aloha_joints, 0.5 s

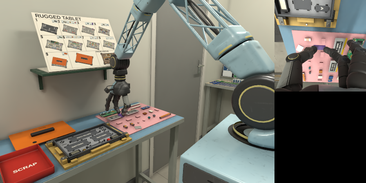R joints 4 38 -4 101 4 41 -6, 733 -92 87, 0 0 -100, 100 -8 0, 20, tips 0 -22 176, 30 94 176, 0 21 178, -30 95 177. Torso joints 479. Base. Camera -9 570 461, 66 -71 -25, -73 -68 0
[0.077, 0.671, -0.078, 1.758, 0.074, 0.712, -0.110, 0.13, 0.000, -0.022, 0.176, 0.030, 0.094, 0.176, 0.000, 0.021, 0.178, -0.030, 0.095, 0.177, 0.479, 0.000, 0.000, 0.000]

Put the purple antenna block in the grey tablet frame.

[-0.080, 0.687, -0.075, 1.749, 0.076, 0.705, 0.047, 0.03, 0.000, -0.015, 0.173, 0.030, 0.094, 0.176, 0.000, 0.008, 0.173, -0.030, 0.094, 0.177, 0.479, 0.000, 0.000, 0.000]
